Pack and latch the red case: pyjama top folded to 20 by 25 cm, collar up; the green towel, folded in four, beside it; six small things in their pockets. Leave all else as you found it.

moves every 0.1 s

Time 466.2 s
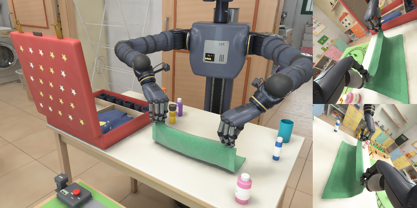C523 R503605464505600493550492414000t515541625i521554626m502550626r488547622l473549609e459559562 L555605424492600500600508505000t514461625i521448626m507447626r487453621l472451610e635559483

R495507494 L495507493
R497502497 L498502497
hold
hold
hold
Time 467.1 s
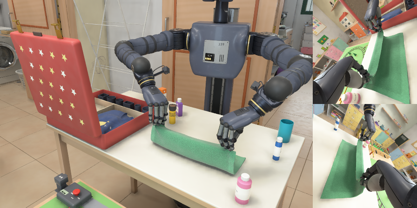C523 R503607465505600493551491414000t515541625i521554626m502550626r488547622l473549609e460559562 L556607425492600500600508505000t514461625i521448626m507447626r487453621l472451610e634560483

R509506511 L509507511e521500502
R509508512 L509508512
R509508512 L509508511
R509509511501500501500 L509510511500500499500
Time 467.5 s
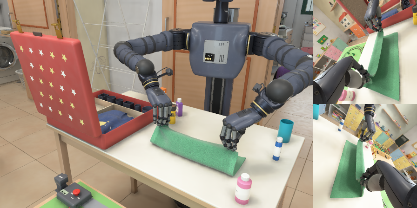C523 R507610470504600492551491415000t515541625i521554626m502550626r488547622l473549609e458560565 L560610430492600499600508505000t514461625i521448626m507447626r487453621l472451610e642561484

R509510510502500501500 L509510511500500498500
R508511510502500501500 L508510511500500498500
R507511511502500501500 L508510510500500498500
R508511510502500501500 L507511510500500497500
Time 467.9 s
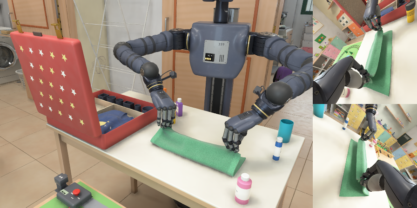C523 R510615474503600495551495414000t515541625i521554626m502550626r488547622l473549609e457561566 L563615434495600499600505505000t514461625i521448626m507447626r487453621l472451610e648562485

R508511509502500501500 L507512510
R507513508502500501500 L507513509500500498500
R506513508502500501500 L506513508501500498500
R506514508502500501500 L505513507501500498500
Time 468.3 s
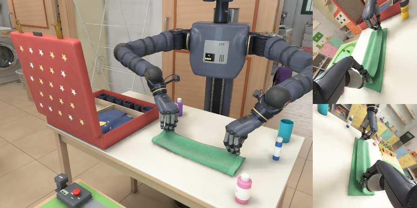C523 R513621478501600498551498414000t515541625i521554626m502550626r488547622l473549609e457563566 L566620438498600500600502505000t514461625i521448626m507447626r487453621l472451610e651564486

R505514507 L505514506500500498500
R504511505501500501500 L504511505
R502507503 L502507503500500499500
L501503501
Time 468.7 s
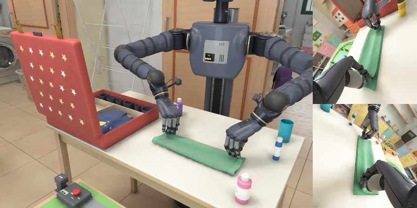C523 R515625480500600499551499414000t515541625i521554626m502550626r488547622l473549609e458565566 L567625440500600500600500505000t514461625i521448626m507447626r487453621l472451610e653566487

L500501501
R500500500
hold
L501500500
R501502502501500500500e500497499 L502502501
R501504503 L503504502
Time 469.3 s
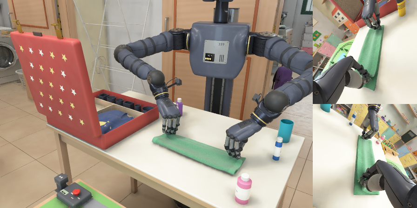C523 R515625480500600499551499414000t515541625i521554626m502550626r488547622l473549609e458564566 L568625440500600500600500505000t514461625i521448626m507447626r487453621l472451610e653566487

R502504503 L503505502
R502504503 L503504502
R501503502
L501501500
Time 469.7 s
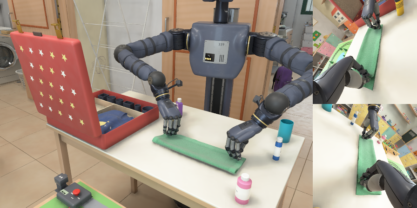C523 R516627481500600500551500414000t515541625i521554626m502550626r488547622l473549609e458565566 L569627441500600500600500505000t514461625i521448626m507447626r487453621l472451610e654567487

hold
hold
R499500501t505540478 L501500500
Rt504527486i499486493m502495496r499506501l498506501 L502500500t504472487i499514494m498506496r499494501l499494501
R499500502t501501497i500504498m502511500r499513501l497515502 Lt502497497i500495499m498491499r499485501l498486501e501496500
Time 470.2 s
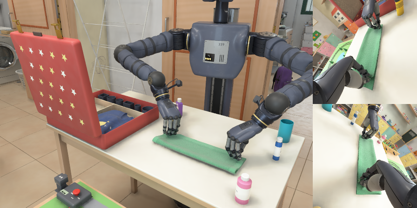C523 R516627481500600500551500414000t515541625i522554626m502551626r487548622l472550609e458565566 L569627441500600500600500505000t514461625i521448626m507446627r487452621l472450610e654567487

R499500502t500483499i499517499m501518499r499523501l500524500 L502500500t501515500i500483500m498484500r499478501l499479500
R499500502t499479500i499518499m501515499r500518500l501518499 L502499499t501519500i499481500m499487499r500484500l501481499
R499499502t500478501i499517500m501515499r501509499 Lt501521500i499482498m499487499r501491499
Rt500491501i500506500m501507500r501506499l501504499 L501499500t500509500i499492499m499494499r501494499l501494499
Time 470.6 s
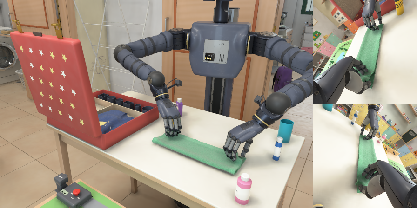C523 R515627482500600500551500414032t515523624i521571625m504569625r487569622l472572609e457565567 L570627441500600500600500505032t515477624i521429626m504431625r487432622l472428610e655566487

R499499501t500498500 L501499500t500502500i500498499
Ri500498500 L502499500t500498500
R499500502 Lt500498500i500502500m500501500
Rt500501500
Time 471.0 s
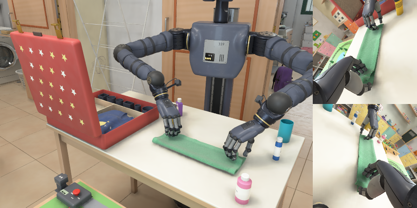C523 R515627483500600500551500414037t515521624i521572625m504572625r488573622l472574609e457564568 L570627440500600500600500505037t515479624i521427625m504427625r487428621l472426609e655566488

hold
hold
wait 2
L500501501
hold
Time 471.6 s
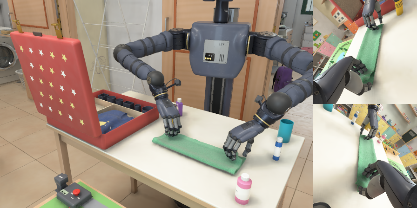C523 R514627483500600500551500414036t515522624i521572625m504572625r488573622l472574609e457564568 L570627441500600500600500505035t515478624i521428625m504428625r487428621l472426609e655566488

hold
hold
R501492500 L500492500
R501484501 L500484500
R501477501 L501477500
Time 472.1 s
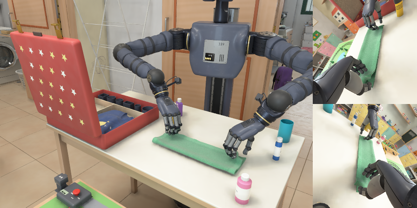C523 R515623483500600500551500414036t515522624i521572625m504572625r488573622l472574609e456563568 L570624441500600500600500505035t515478624i521428625m504428625r487428621l472426609e656564487

R501473501 L502473500
R501473500500498500500 L503470500
R501475498500496500500 L504471500
R503476496501495500500 L505471501e505485500
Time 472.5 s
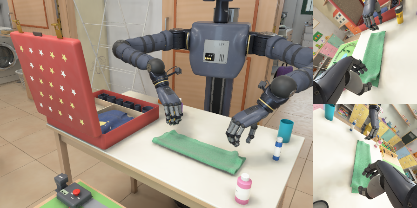C523 R515612483500600500554500416036t515522624i521572625m504572625r488573622l472574609e456559568 L572612441500600500600500505035t515478624i521428625m504428625r487428621l472426609e658560488

R504477495501494500500 L507471501e505484500
R506479493500494500500 L509472502
R507480491499495500500 L511472503
R507483489500495500500 L512473503
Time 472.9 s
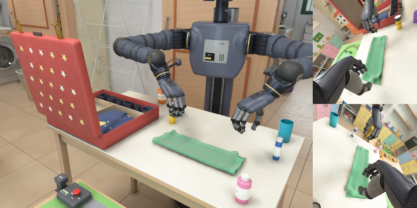C523 R518603480500600500560500420036t515522624i521572625m504572625r488573622l472574609e458555564 L575599442500600500600500505035t515478624i521428625m504428625r487428621l472426609e661554489

R507484488500495500500 L512474503
R506488490500496500500 L510481503
R504493494500497500500 L507488502
R502497497 L503494501
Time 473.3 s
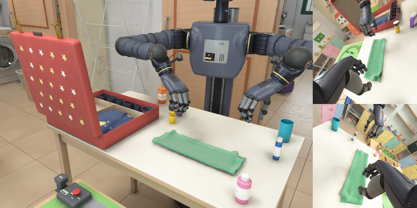C523 R520598476500600500565500424036t515522624i521572625m504572625r488573622l472574609e461554560 L580591443500600500600500505035t515478624i521428625m504428625r487428621l472426609e665551490

hold
hold
R504503495500499500500t500495500i500505500m500504500r500505500l500505500 L501499499501499500500
R509505489500498500500t500491500i500509500m500509500r500509500l500510500e509499488 L503497498501497500500
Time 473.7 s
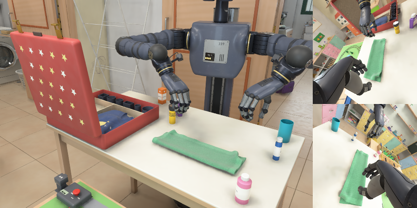C523 R520598475500600500566500424036t515522624i521572625m504572625r488573622l472574609e462554559 L580590443500600500600500505035t515478624i521428625m504428625r487428621l472426609e665551490

R513508484500496500500t500491500 L505496496500496500500
R515510481500495500500i500505500l500505500 L507496495500495500500e504494502
R516514481500495500500 L507495494500494500500
R515516482499495500500 L507495494500494500500
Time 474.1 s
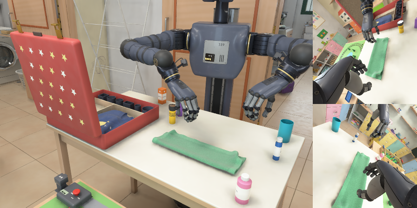C523 R527603467500600501571501429054t515512624i521581625m504581625r487582622l472584609e469556551 L582588441500600501599500513035t515478624i521428625m504428625r487428621l472426609e667549491

R514517483499495500500 L507496495500494500500
R514518484499495500500 L507496495500494500500
R513519485499495500500 L507496495500494500500
R512521487500496500500 L507496495500494500500
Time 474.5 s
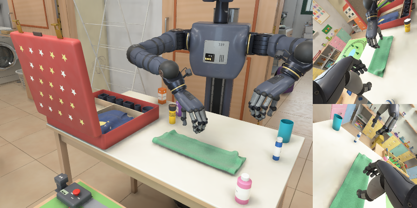C523 R533611460500600500576500435054t515512624i521581625m504581625r487582622l472584609e477561544 L586587438500600501598500522035t515478624i521428625m504428625r487428621l472426609e669548492

R511523488500496500500 L507496495500494500500
R510524490500497500500e516511492 L507497495500495500500
R506526494499498500500e511511495 L506498495500495500500
R502526497499498500500 L505499496500495500500
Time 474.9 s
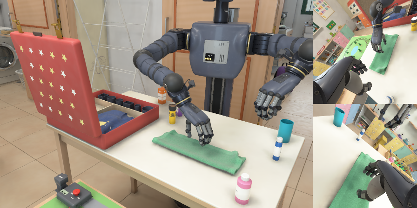C523 R537621456500600500579500439054t515512624i521581625m504581625r487582622l472584609e484567540 L589585436500600501595500530035t515478624i521428625m504428625r487428621l472426609e670548493

R500521499 L503499498500496500500
R500513500 L502499499
R500506501 L502500499500499500500
R500502501
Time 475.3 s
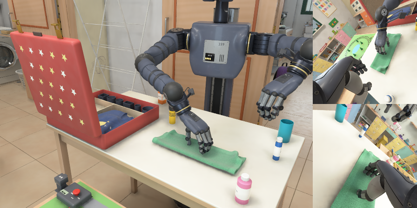C523 R537628456500600500580500440054t515512624i521581625m504581625r487582622l472584609e485571540 L590585435500600501594500533035t515478624i521428625m504428625r487428621l472426609e671548493

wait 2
R500500500
R500501500
R500502500
R500502500
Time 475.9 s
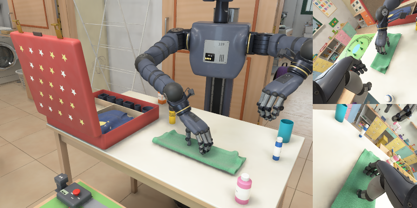C523 R537628456500600500580500439054t515512624i521581625m504581625r487582622l472584609e485571540 L590585435500600501594500534035t515478624i521428625m504428625r487428621l472426609e671548493

R500502500
R500502500
R500502500
R500503500
hold
Rm499500500
Rt500500501i500501501
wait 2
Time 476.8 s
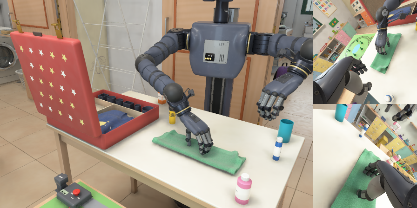C523 R537628456500600499580499439054t515512625i521580626m504581625r487582622l472584609e486571540 L590585435500600501594500534035t515478624i521428625m504428625r487428621l472426609e671548493

Rt500505500i500495500m500495501r500495500l500494500
Rt500504499m500495500
Rt500504499i500494499r500495500l500494500
R499504501t500505500i500494500m500494500r500495500l500494500
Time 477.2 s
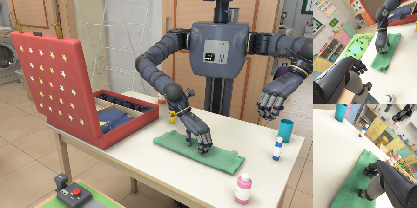C523 R537628455500600499580499439047t515515624i521576625m504577625r488577622l472577609e486571540 L590585435500600501594500534035t515478624i521428625m504428625r487428621l472426609e671548493

Ri500494500r500495500l500494500
Rt500505500m500495500r500495500l500494500
Rt500505500i500493500m500495500r500495500l500494500
Rt500506500i500493500m500495500r500495500l500495500
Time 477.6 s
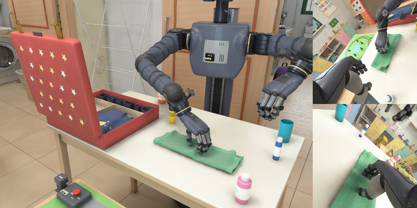C523 R537629456500600499580499439038t515518625i521570626m504571625r488570622l472570609e486571540 L590585435500600501594500534035t515478624i521428625m504428625r487428621l472426609e671548493

Ri500493500m500495500r500495500l500495500
Rt500506500i500493500m500495500r500495500l500495500
Rt500507499i500492499m500495500r500495500l500495500
Rt501507499i500492499m500495500r500495500l501495500
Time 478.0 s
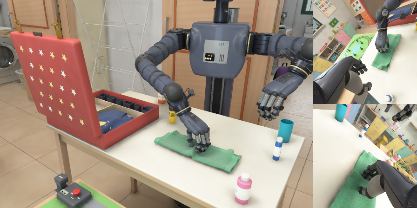C523 R537628456500600499580499439026t514523625i521563626m504565625r488564622l472564609e486571540 L590585435500600501594500534035t515478624i521428625m504428625r487428621l472426609e671548493

Rt501507499i500492499m500495500r500495500l501495500
Rm500495500r500495500l500495500
Rt500505500i500494500m500495500r500495500l500495500
Rt500505500i500494500m500495500r500495500l500495500 L499500500
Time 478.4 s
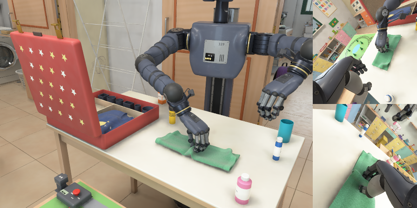C523 R537628456500600499580499439018t515526624i521557626m504559625r488558622l472557609e486571540 L590585435500600501594500534035t515478624i521428625m504428625r487428621l472426609e671548493

Rt500506500i500494500m500495500r500495500l500495500
Rt500507500i500492499m500495500r500494500l500495500
Rt500503500i500492498m500494500r500494500l500495500
Rm500494499r500494500l500495500
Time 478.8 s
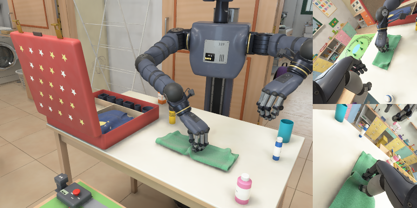C523 R537628456500600499580499439012t515526625i521552626m504555626r487552622l472551609e486571540 L590585435500600501594500534035t515478624i521428625m504428625r487428621l472426609e671548493

Rt500503499i500497499m500493499r500494499
R499504500m500494499
Rm500494499
Rt501520495i499491497m501496498
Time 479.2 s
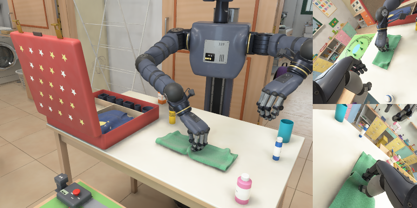C523 R538628455500600499580499440010t515526625i521551626m503550626r487548622l472549609e486571540 L590585435500600501594500534035t515478624i521428625m504428625r487428621l472426609e671548493

Rt503535488i498483493m501493495
Rt505545480i497477489m501490494
Rm501489494
Rt505542479i497477488
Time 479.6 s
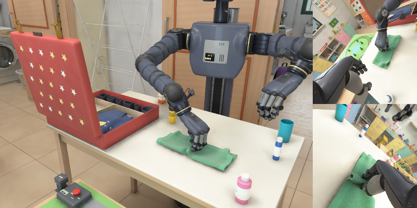C523 R537628455500600499580500439004t515531625i521550626m502550625r487548622l472549609e486571540 L590585435500600501594500534035t515478624i521428625m504428625r487428621l472426609e671548493

Rt505542479m503488494
Ri497476488
Rm502487494
hold
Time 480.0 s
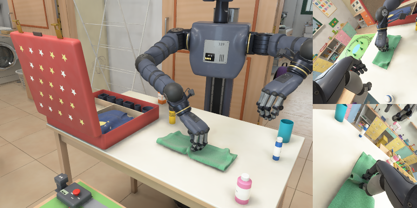C523 R537628455500600499580500439004t516531625i521550626m506550626r487548622l472549609e486571540 L590585435500600501594500534035t515478624i521428625m504428625r487428621l472426609e671548493

Rt505542479
hold
Rm499487493
hold
R500504501
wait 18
R500495500
R500488501501500500500
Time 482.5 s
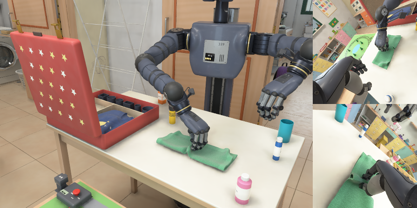C523 R537627455500600500580500440004t516531625i521550626m506550626r487548622l472549609e486571540 L590585435500600501594500534035t515478624i521428625m504428625r487428621l472426609e671548493

R500480501
R499474501
R499471500
R500471500
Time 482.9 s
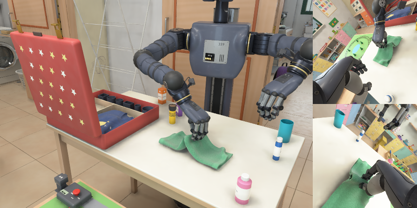C523 R537616456500600500580500439004t516531625i521550626m506550626r487547621l472549609e484566540 L590585435500600501594500534035t515478624i521428625m504428625r487428621l472426609e671548493

R501472500501500500500
R501471501e498481499
R500471501500501500500
R499471501500502500500
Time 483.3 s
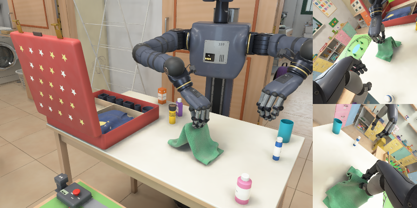C523 R537605456500600500579500439004t516531625i521550626m506550626r487547621l472549609e483558540 L590585435500600501594500534035t515478624i521428625m504428625r487428621l472426609e671548493

R500472502500502500500
R499472502500502500500
R499472502500502500500
R500471502500502500500
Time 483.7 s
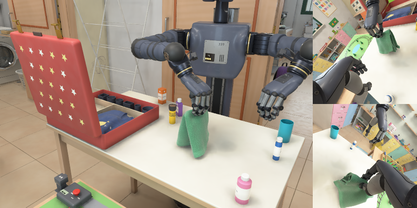C523 R537591457500600500577500436004t515531625i521550626m506550626r487547621l472549609e482553540 L590585435500600501594500534035t515478624i521428625m504428625r487428621l472426609e671548493

R500471503500502500500
R499472503500502500500e499482501
R499472503500502500500
R499473503500502500500
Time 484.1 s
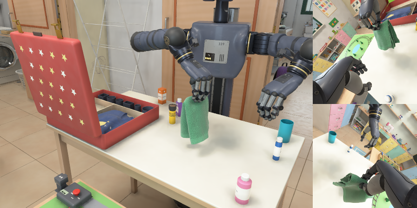C523 R537579458500600500575500434004t515531625i521550625m506550626r487547621l472549609e481545541 L590585435500600501594500534035t515478624i521428625m504428625r487428621l472426609e671547493

R500479503
R500486502500501500500
R500494501
hold
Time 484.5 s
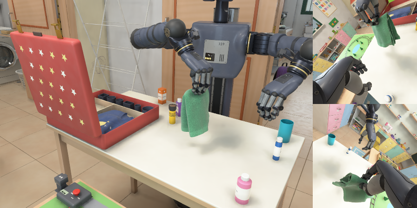C523 R537574459500600500574500433004t515531625i521550625m506550626r487547621l472549609e481542541 L590585435500600501594500534035t515478624i521428625m504428625r487428621l472426609e671547493

hold
hold
hold
hold
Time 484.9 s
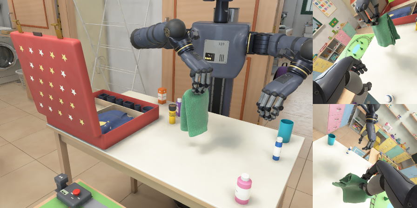C523 R537574458500600500574500433004t515531625i521550625m506550626r487547621l472549609e481542541 L590585435500600501594500534035t515478624i521428625m504428625r487428621l472426609e671547493

hold
R500499500
hold
hold
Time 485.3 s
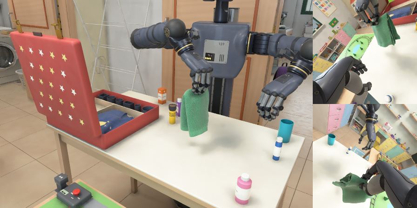C523 R537574458500600500574500433004t515531625i521550625m506550626r487547621l472549609e481542541 L590585435500600501594500534035t515478624i521428625m504428625r487428621l472426609e671547493

R499499501500501500500
R495495506500504499500
R490490512499508499500
R484485519497512498500
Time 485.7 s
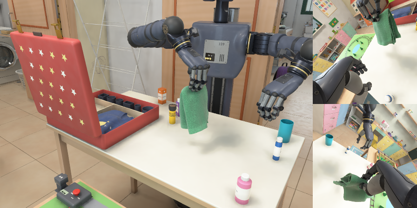C523 R535572461501600500570500428004t515531625i521550625m506550626r487547621l472549609e478541544 L590585435500600501594500534035t515478624i521428625m504428625r487428621l472426609e671547493

R480483524497514498500e470488529
R477485526497515498500e471488531
R477488527497516498500e472492533
R476492528497516498500e473495535
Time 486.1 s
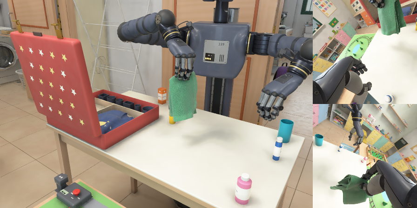C523 R524565473503600493549493413004t514532624i521550625m506551626r487547621l472549609e465537557 L590585435500600501594500534035t515478624i521428625m504428625r487428621l472426609e671548493

R474495530497515498500e474495538
R473496532496515498500
R472496533496515499500
R472497532496515499500
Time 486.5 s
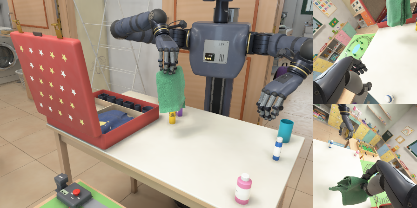C523 R512563486503599486528486405003t512532624i521550625m506551627r487547621l472549609e454536574 L589585435500600501594500534035t515478624i521428625m504428625r487428621l472426609e671547493

R472498532497514499500
R472498532497514499500
R473498531497513499500
R479499524498510499500
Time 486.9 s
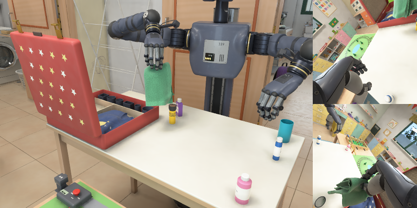C523 R500563500502598480509480402003t511533624i521549625m506552627r487548622l472549609e448539592 L589585435500600501594500534035t515478624i521428625m504428625r487428621l472426609e671547493

R486500516499506500500
R493500507499503500500t509541480
R498500501500501500500
hold
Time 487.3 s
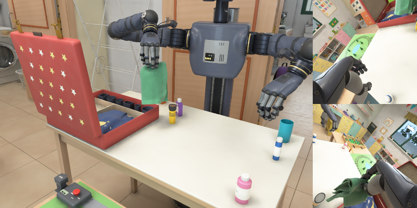C523 R497563502501598480504479402003t511533624i521549625m506552627r487548622l472549609e446540598 L590585435500600501594500534035t515478624i521428625m504428625r487428621l472426609e671547493

R501500500
hold
hold
hold
